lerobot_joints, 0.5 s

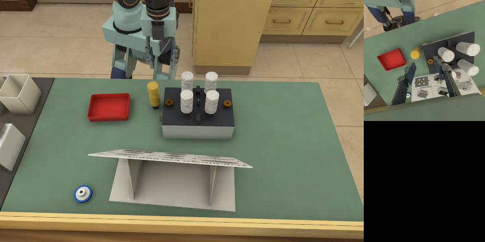R joints 30 12 86 117 -14 62 42, 276 275 261, 1 0 -100, -36 93 0, 58. Torso joints 348. Camera 838 583 858, -51 -22 -83, -39 92 0
{"j1.pos": 29.5, "j2.pos": 12.2, "j3.pos": 85.5, "j4.pos": 117.3, "j5.pos": -14.2, "j6.pos": 62.3, "j7.pos": 41.7, "grip.pos": 42, "t1.pos": 347.6}

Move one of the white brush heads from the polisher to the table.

{"j1.pos": 0.7, "j2.pos": 22.2, "j3.pos": 70.8, "j4.pos": 108.1, "j5.pos": -23.2, "j6.pos": 66.2, "j7.pos": 57.7, "grip.pos": 42, "t1.pos": 348.0}
